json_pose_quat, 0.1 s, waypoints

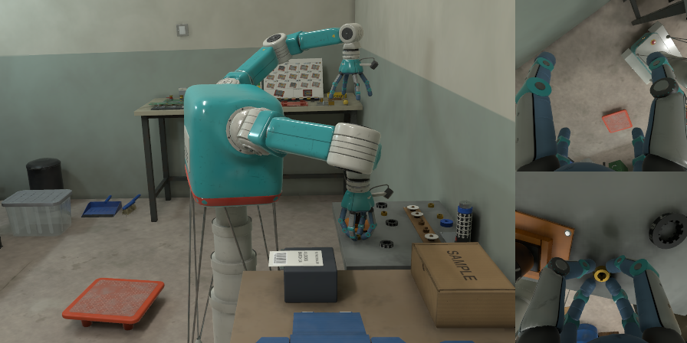R 293 -309 12, 0 0 -100, -66 -75 0, 22, tips 0 -18 122, 17 0 122, 0 17 122, -19 0 122. L 489 275 295, 0 0 -100, 0 -100 0, 126, tips 0 73 123, 73 0 123, 0 -73 123, -73 0 123. Base. Camera -206 -1588 583, 18 95 -28, 98 -19 -4
{"right": {"position": [0.293, -0.309, 0.012], "rotation": [0.000, 0.935, -0.355, -0.002], "gripper": 0.022, "thumb": [0.000, -0.018, 0.122], "index": [0.017, 0.000, 0.122], "middle": [0.000, 0.017, 0.122], "ring": [-0.019, 0.000, 0.122]}, "left": {"position": [0.489, 0.275, 0.295], "rotation": [0.001, 1.000, 0.001, 0.000], "gripper": 0.126, "thumb": [0.000, 0.073, 0.123], "index": [0.073, 0.000, 0.123], "middle": [0.000, -0.073, 0.123], "ring": [-0.073, 0.000, 0.123]}, "base": [0.000, 0.000, 0.000]}

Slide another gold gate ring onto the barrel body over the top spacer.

{"right": {"position": [0.293, -0.309, 0.013], "rotation": [0.000, 0.937, -0.349, -0.002], "gripper": 0.017, "thumb": [0.000, -0.015, 0.123], "index": [0.014, 0.000, 0.123], "middle": [0.000, 0.014, 0.123], "ring": [-0.015, 0.000, 0.123]}, "left": {"position": [0.489, 0.275, 0.296], "rotation": [0.000, 1.000, 0.000, 0.000]}}
